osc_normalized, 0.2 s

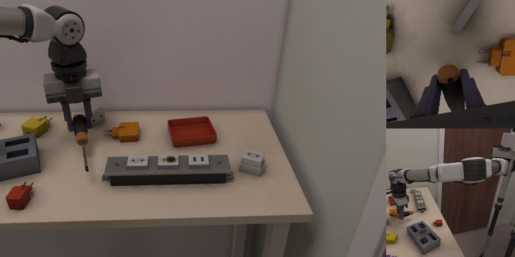R 795 163 53, 3 2 -100, 60 -80 0, 30. Base. Camera 208 -280 474, 81 24 -53, 30 -95 2

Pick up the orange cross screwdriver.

[0.088, -0.125, 0.239, 0.112, -0.165, -0.085, 0.58, 0.000, 0.000, 0.000]
